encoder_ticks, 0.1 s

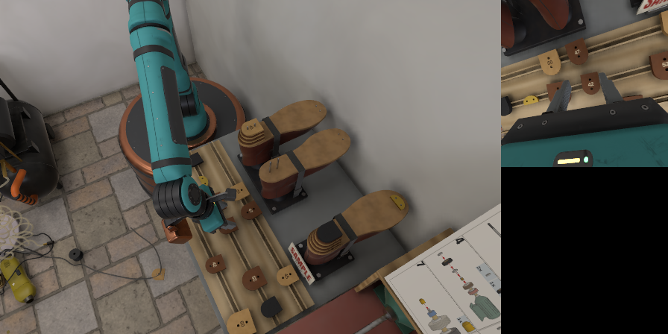R joints 26 7 108 27 74 68, 656 -183 836, 10 44 -89, 97 -24 0, 53. Camera 982 -348 1707, -40 31 -86, 61 79 0
2346,2127,3272,2360,2886,2819,53

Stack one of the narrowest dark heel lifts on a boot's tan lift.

2352,2147,3276,2363,2865,2804,53
